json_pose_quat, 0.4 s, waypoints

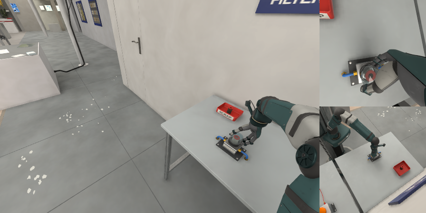R 590 63 92, -17 58 -80, 23 -77 -60, 66, tips 15 8 125, 22 88 125, 4 88 125. Base. Camera 16 215 626, 69 39 -61, 49 -87 0
{"arm": {"position": [0.590, 0.063, 0.092], "rotation": [0.314, -0.939, -0.138, 0.043], "gripper": 0.066, "thumb": [0.015, 0.008, 0.125], "index": [0.022, 0.088, 0.125], "middle": [0.004, 0.088, 0.125]}, "base": [0.000, 0.000, 0.000]}

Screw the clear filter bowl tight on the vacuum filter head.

{"arm": {"position": [0.586, 0.064, 0.091], "rotation": [0.309, -0.919, 0.234, -0.076], "gripper": 0.051, "thumb": [0.015, 0.018, 0.124], "index": [0.021, 0.082, 0.125], "middle": [0.004, 0.082, 0.125]}}
